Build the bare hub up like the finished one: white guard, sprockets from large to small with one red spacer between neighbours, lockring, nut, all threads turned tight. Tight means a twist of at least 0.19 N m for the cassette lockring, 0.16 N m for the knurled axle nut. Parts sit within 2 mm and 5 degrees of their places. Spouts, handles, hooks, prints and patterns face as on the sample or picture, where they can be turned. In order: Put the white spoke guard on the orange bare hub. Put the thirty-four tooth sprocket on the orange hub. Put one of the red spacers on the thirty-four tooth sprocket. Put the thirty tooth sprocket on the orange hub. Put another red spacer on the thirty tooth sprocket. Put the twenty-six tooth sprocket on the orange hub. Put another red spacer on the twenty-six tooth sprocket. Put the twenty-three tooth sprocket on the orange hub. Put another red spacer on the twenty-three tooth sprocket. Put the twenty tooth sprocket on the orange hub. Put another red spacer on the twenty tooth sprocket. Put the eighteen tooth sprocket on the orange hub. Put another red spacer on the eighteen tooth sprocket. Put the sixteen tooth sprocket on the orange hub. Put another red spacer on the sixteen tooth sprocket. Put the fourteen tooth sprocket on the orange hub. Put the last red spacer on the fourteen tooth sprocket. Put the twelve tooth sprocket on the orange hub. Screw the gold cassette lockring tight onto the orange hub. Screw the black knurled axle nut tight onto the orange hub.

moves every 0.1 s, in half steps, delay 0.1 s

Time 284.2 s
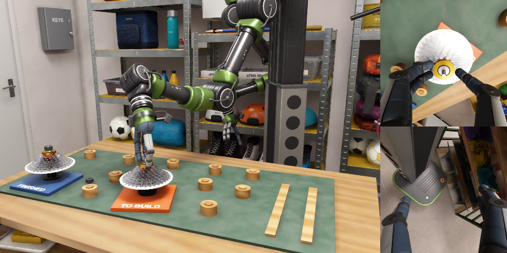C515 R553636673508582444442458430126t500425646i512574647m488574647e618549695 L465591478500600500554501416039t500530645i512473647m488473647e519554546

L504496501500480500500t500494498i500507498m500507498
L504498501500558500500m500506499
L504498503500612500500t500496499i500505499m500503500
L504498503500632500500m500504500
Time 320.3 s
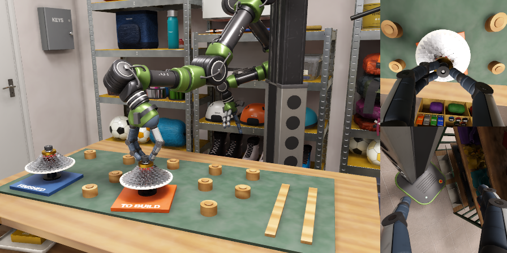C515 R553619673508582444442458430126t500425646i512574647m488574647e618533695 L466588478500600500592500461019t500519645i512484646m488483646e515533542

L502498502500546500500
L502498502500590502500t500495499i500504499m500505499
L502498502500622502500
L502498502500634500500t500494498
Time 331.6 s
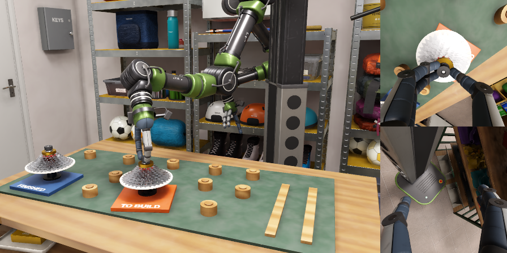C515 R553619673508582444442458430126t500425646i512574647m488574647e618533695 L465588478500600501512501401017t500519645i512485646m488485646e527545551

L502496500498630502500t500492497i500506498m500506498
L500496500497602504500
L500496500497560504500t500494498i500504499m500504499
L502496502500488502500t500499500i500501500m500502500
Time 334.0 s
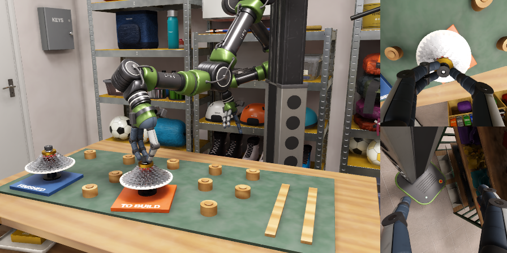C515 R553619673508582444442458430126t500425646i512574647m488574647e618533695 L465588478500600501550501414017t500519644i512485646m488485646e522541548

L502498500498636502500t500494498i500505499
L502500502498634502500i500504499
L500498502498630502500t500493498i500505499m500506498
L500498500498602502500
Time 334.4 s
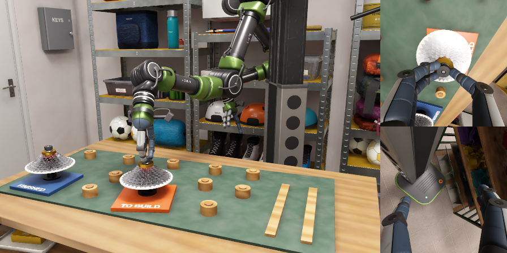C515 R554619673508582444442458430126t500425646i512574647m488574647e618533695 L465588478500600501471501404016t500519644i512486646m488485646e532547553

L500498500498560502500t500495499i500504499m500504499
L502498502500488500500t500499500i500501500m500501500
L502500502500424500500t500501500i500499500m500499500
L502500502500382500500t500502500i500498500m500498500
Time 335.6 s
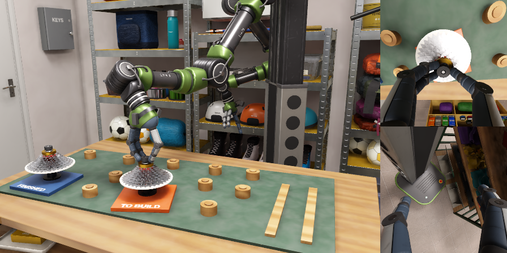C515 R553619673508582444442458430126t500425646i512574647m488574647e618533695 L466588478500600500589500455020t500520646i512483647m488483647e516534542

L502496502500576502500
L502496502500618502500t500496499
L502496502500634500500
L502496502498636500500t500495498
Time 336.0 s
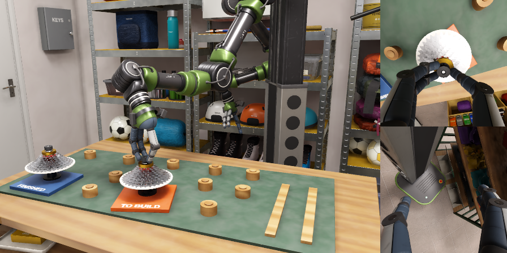C515 R553619673508582444442458430126t500425646i512574647m488574647e618533695 L465588478500600501551501414018t500520645i512485646m488485646e522541548

L502496500498636500500t500494498i500504499m500504499
L502496500498636502500t500493498m500505499
L502496500500630502500
L500496502497602504500i500505499m500506498
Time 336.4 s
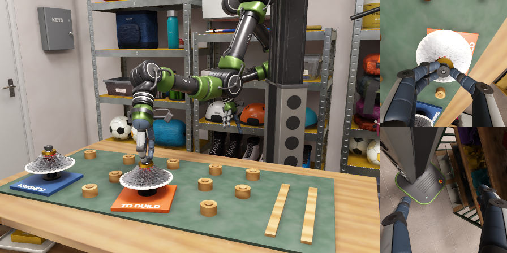C515 R553619673508582444442458430126t500425646i512574647m488574647e618533695 L465588478501600501472501404017t500519645i512485646m488485647e531547553

L502496500497560504500t500495498i500504499m500505498
L502496502500490502500t500498500i500501500m500502500
L502496502502426502500t500501500i500499500m500499500
L502496502500382500500t500502500i500498500m500498500
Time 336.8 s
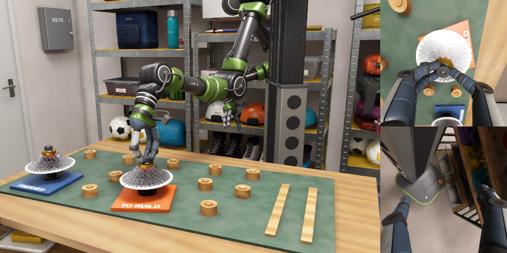C515 R554619673508582444442458430126t500425646i512574647m488574647e618533695 L465588478500600501464501407018t500520645i512485646m488484647e533547553

L502498502498366500500
L502498500498364500500
L502498500498364500500
L502496500498364500500
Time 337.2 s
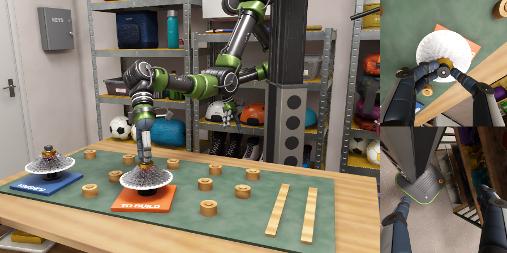C515 R553619673508582444442458430126t500425646i512574647m488574647e618533695 L466588478499600500544501410021t500521645i512483646m488482647e524542549

L502496502498370498500t500498501i500501501m500502500
L502496502500398498500t500497501i500499500
L502496500500440498500
L502496500500512500500t500499499i500502499m500502499
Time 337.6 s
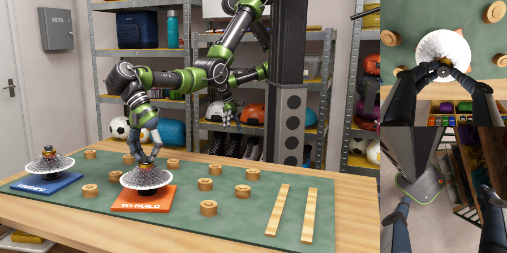C515 R553619673508582444442458430126t500425646i512574647m488574647e618533695 L466588478500600500589500454020t500519646i512483646m488483647e516534542

L502496502500576500500t500497498i500505499m500505498
L501498504500618502500t500498499i500504500m500503499
L502496502500632500500t500497499i500503499
L502496502500636500500t500496498i500503499
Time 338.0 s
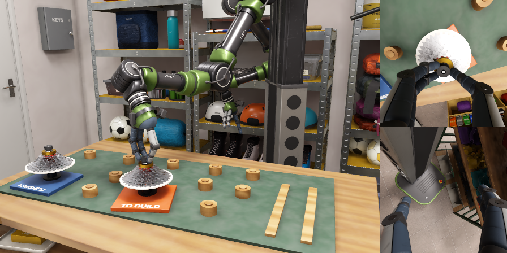C515 R553619673508582444442458430126t500425646i512574647m488574647e618533695 L465588478500600501551501414019t500520645i512484647m488484646e522541548

L502498502498638500500t500495498m500503499
L502498502498638502500t500494498i500504499
L502496502497632504500t500493498m500504499
L502496500497602504500i500505499
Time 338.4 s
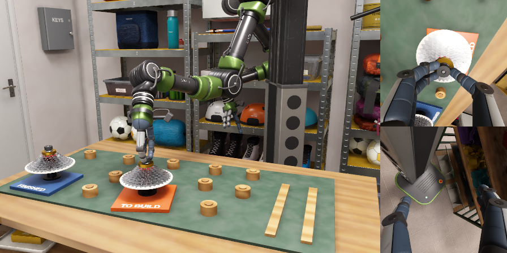C515 R553619673508582444442458430126t500425646i512574647m488574647e618533695 L465588478501600501472501404018t500520645i512485646m488485646e531547553

L502496500497560504500t500494498i500504499m500503499
L502496500500488502500t500498500i500501500m500501500
L502496502500426500500t500501500i500499500m500499500
L502496502500384500500t500502500i500498500m500499500
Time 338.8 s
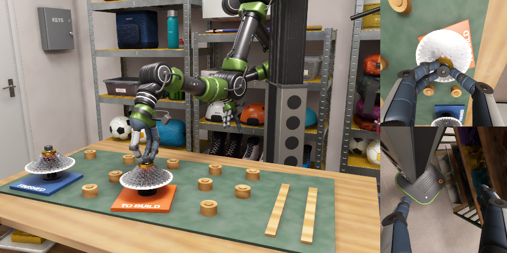C515 R554619673508582444442458430126t500425646i512574647m488574647e618533695 L465588478500600501465501406019t500520645i512484647m488484647e532547553

L502498502500368500500
L502498500498364500500
L502496500498364500500
L502496500498364500500
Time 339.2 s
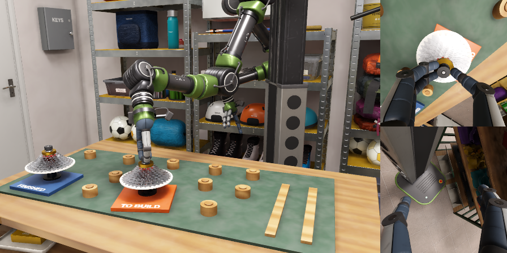C515 R553619673508582444442458430126t500425646i512574647m488574647e618533695 L466588478500600501543501410022t500522645i512483647m488483647e524542549

L502496502498370500500t500497501i500502500
L502496502498398498500
L502496500500432498500t500499501
L502496500500466500500t500499499i500502499m500503499
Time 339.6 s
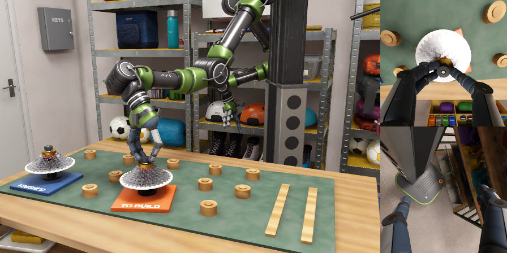C515 R553619673508582444442458430126t500425646i512574647m488574647e618533695 L466588478500600499589500455020t500520646i512484647m488482647e516534542

L502496502500486500500t500496497i500504498m500506498
L504498503t500496498m500505499
Lt500497499i500503499m500503499
Lt500497499m500503499
hold
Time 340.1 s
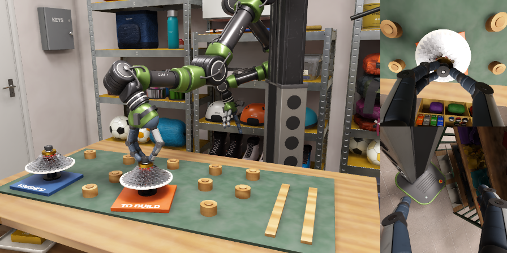C515 R553619673508582444442458430126t500425646i512574647m488574647e618533695 L466588478500600500592500461018t500519644i512484646m488484646e515533542

Lt500496499i500504499m500504499
L502496502500524500500
L502498502500568500500
L502498502500608502500
L502498502500630502500
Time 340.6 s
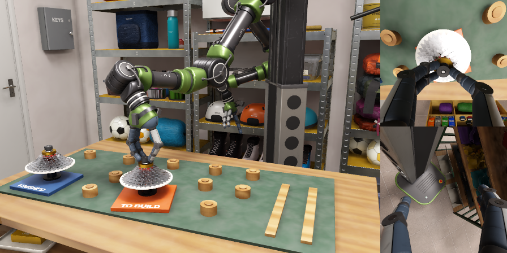C515 R553619673508582444442458430126t500425646i512574647m488574647e618533695 L465588478500600500574500433017t500519645i512485646m488484646e518537545

L502498502500636500500m500504499
L502498502498636500500t500495498i500505498m500505498
L502498502498636500500t500494498
L502498502498636502500i500505498m500506498
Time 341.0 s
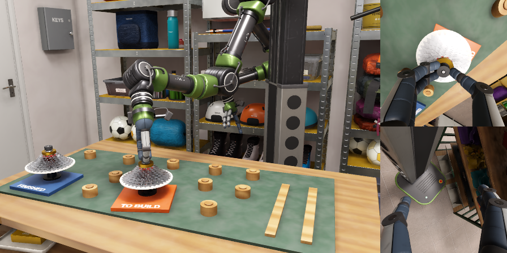C515 R553619673508582444442458430126t500425646i512574647m488574647e618533695 L465588478500600501501501400017t500519645i512485646m488485646e529545552

L502496500500618502500t500493498
L500496500500584502500
L500496500500524502500t500497499i500502499m500502499
L502498500500454502500t500501500i500501500m500501500
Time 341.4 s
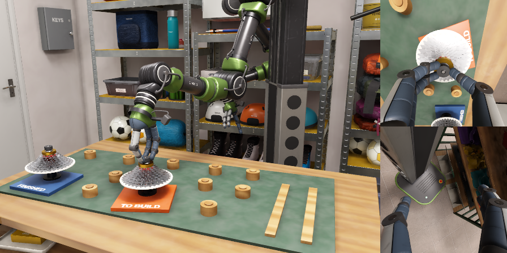C515 R554619673508582444442458430126t500425646i512574647m488574647e618533695 L465588478500600501449501414017t500519644i512485646m488485646e534548553

L502498502500400500500t500502500i500499500m500499500
L502498502500372500500t500502500m500499500
L500496502498364500500
L502498500498362500500i500499500
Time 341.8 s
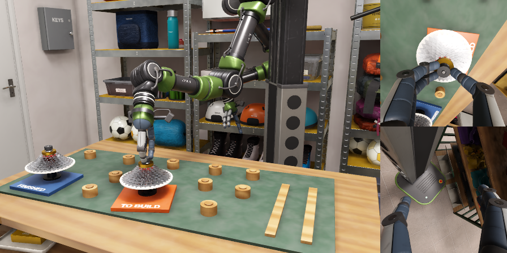C515 R553619673508582444442458430126t500425646i512574647m488574647e618533695 L465588478499600501514501401021t500522645i512484646m488483646e527545552

L502498500498364498500
L504496501498364498500
L504496503498382498500t500497501i500499501m500501501
L504496503500414498500
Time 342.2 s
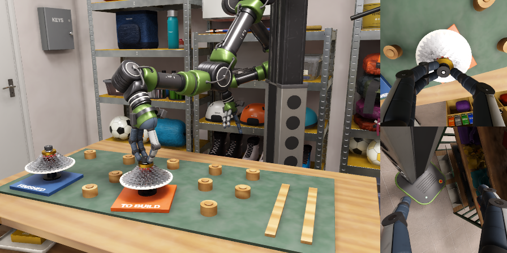C515 R553619673508582444442458430126t500425646i512574647m488574647e618533695 L465588478499600500581500442021t500521645i512483646m488483646e517536544

L502496502500476498500t500497501m500502500
L502496502500546500500t500499500i500501500
L502498502500602500500t500497498i500504498m500505498
L502498502500628500500i500503499m500503499
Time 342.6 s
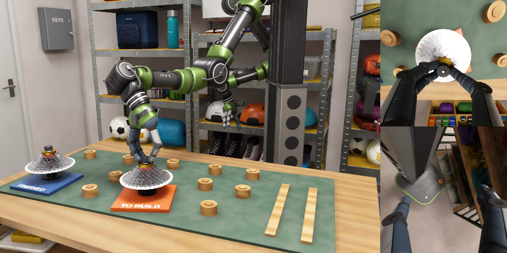C515 R553619673508582444442458430126t500425646i512574647m488574647e618533695 L465588478500600500574500433019t500520646i512483647m488484647e519537545

L502496502500636500500t500495498i500505499m500504499
L502496502500636502500t500494499m500505499
L502496502498636502500t500493498
L502496502498636502500t500492498i500504499m500506498
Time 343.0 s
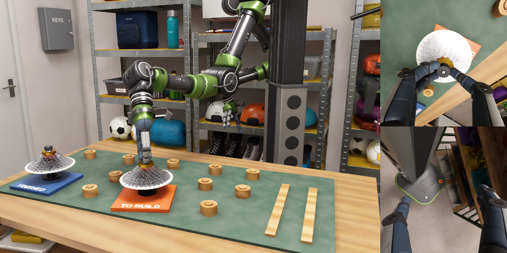C515 R553619673508582444442458430126t500425646i512574647m488574647e618533695 L465588478500600501502501400018t500520645i512485647m488485647e528545552

L500496500498618502500t500491497i500505498
L500496500497586504500i500506498
L502496500499526504500t500496499i500503499m500502499
L504498503500454502500t500502500i500501500m500499500
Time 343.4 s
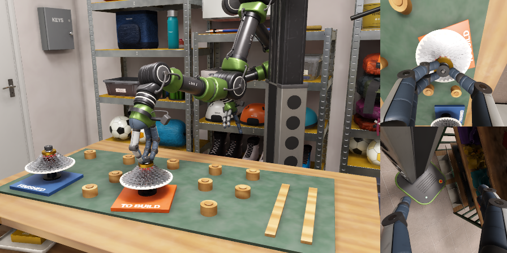C515 R553619673508582444442458430126t500425646i512574647m488574647e618533695 L465588478500600500449500414016t500518645i512484647m488486646e534548554

L504498503500400500500t500503500i500499500m500498500
L502498502500372500500t500504500i500497500m500496500
L502496500500366500500
L502496500498364500500
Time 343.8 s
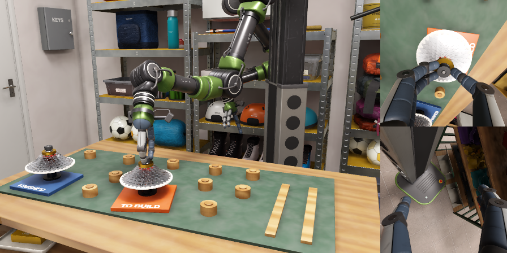C515 R553619673508582444442458430126t500425646i512574647m488574647e618533695 L466588478500600501514501401023t500522645i512482647m488483646e527545552

L502496500498364500500t500499500
L502498502498364500500i500498500m500497500
L502496502498382498500
L502496500500416498500m500498500
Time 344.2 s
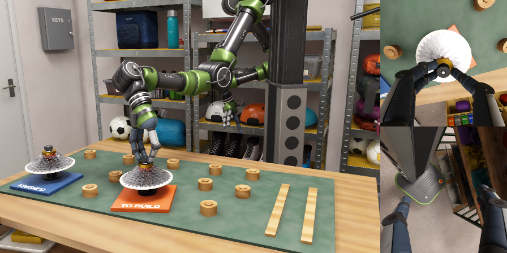C515 R553619673508582444442458430126t500425646i512574647m488574647e618533695 L466588478499600500581500442024t500522645i512480647m488480646e518536544

L502496500500452498500
L504496503500478500500
hold
L504498503
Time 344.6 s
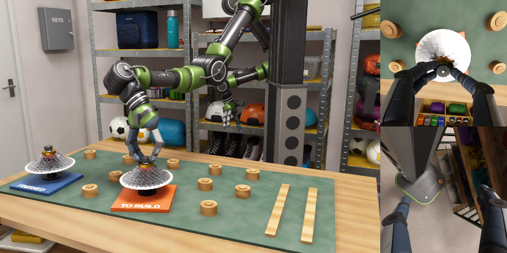C515 R553619673508582444442458430126t500425646i512574647m488574647e618533695 L466588478500600499592500461025t500521645i512480647m488480646e515533542

hold
hold
Lt500492500i500506500m500508500
Lt500490500m500510500
L502498502t500496500m500505500
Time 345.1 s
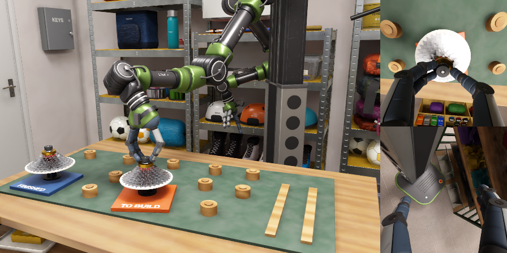C515 R553619673508582444442458430126t500425646i512574647m488574647e618533695 L466588478500600500592500461020t500519645i512481647m488482647e515533542

Li500502499m500501499
Lt500491496i500508497m500507497
Lt500482491i500514494m500514494
Lt500476488i500518492m500518492
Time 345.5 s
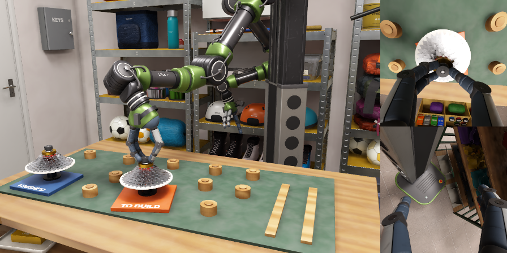C515 R553619673508582444442458430126t500425646i512574647m488574647e618533695 L466588478500600500592500461015t500517645i512484647m488485646e515533542

hold
L501496504500506500500t500478490
L499496504500516500500
L500496502500526500500
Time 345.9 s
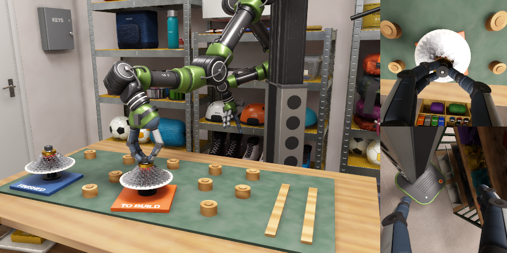C515 R553619673508582444442458430126t500425646i512574647m488574647e618533695 L466589478500600500590500457014t500516645i512485646m488485646e515534542

L502496502500532500500
L502496502500536500500
L501498504500536500500
L501498504500532500500
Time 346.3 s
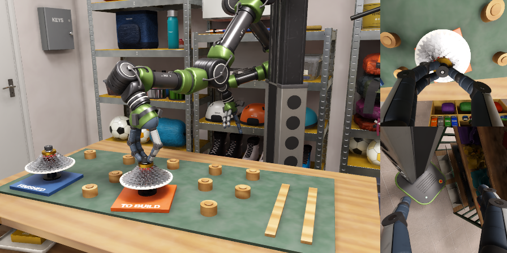C515 R553619673508582444442458430126t500425646i512574647m488574647e618533695 L466589478500600500580500440014t500516645i512485646m488486646e517536544

L501496504500524500500
L501496504500516500500
L502498502500500500500
hold
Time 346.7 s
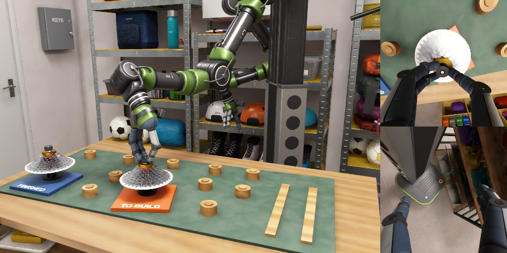C515 R553619673508582444442458430126t500425646i512574647m488574647e618533695 L466589478500600500574500433014t500516645i512485646m488486646e518537545

hold
hold
hold
L501496504500504500500
L501496504500508500500
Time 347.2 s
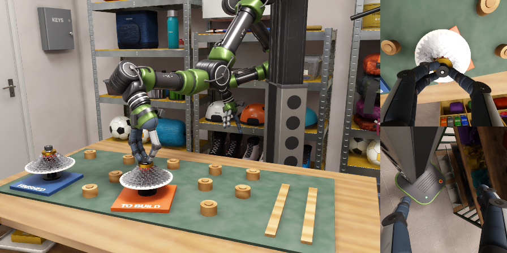C515 R553619673508582444442458430126t500425646i512574647m488574647e618533695 L466589478500600500575500434014t500516645i512485646m488486646e518537545

L501498504500512500500
L501498504500512500500
hold
hold
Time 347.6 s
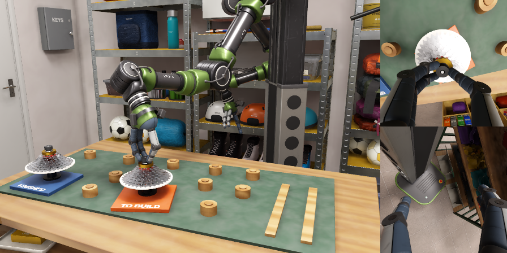C515 R553619673508582444442458430126t500425646i512574647m488574647e618533695 L466589478500600500572500430014t500516645i512485646m488486646e519538546

hold
L501496504t500484493i500513496m500512496
L501494504t500494498i500504499m500504499
Lt500501500i500499500m500499500
L501492504
L501484504t500501500i500499500m500498500
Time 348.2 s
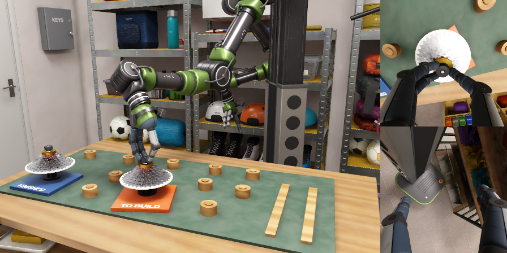C515 R553619673508582444442458430126t500425646i512574647m488574647e618533695 L466588478500600500571500430018t500518645i512483647m488484646e519538546

L504472503t500502500i500498500m500497500
L502442502t500507500i500492500m500491500
L502414500t500516500i500485500m500483500
L493394493t500514500i500486500m500486500
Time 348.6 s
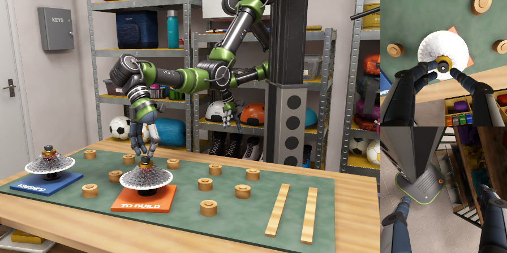C515 R553619673508582444442458430126t500425646i512574647m488574647e618533695 L465580478500600500571500429031t500525645i512477647m488477646e518537545

L483394483t500509500
L468422466
L457456456
L462488461
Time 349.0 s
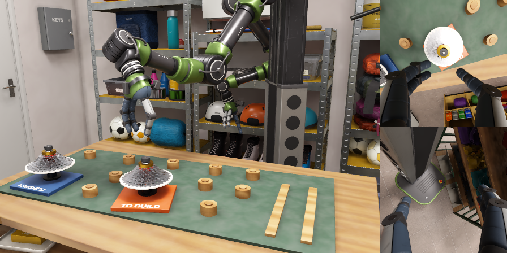C515 R553619673508582444442458430126t500425646i512574647m488574647e618533695 L461566473500600501571500429049t500534645i512467647m488468646e512530539

L474502473
L490506488498500502500
hold
L502498502
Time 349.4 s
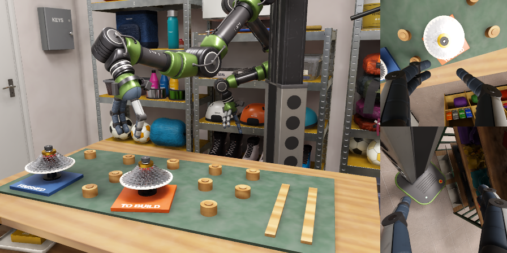C515 R553619673508582444442458430126t500425646i512574647m488574647e618533695 L457567469500600500571500429049t500534645i512467647m488468646e509526537

hold
hold
hold
hold
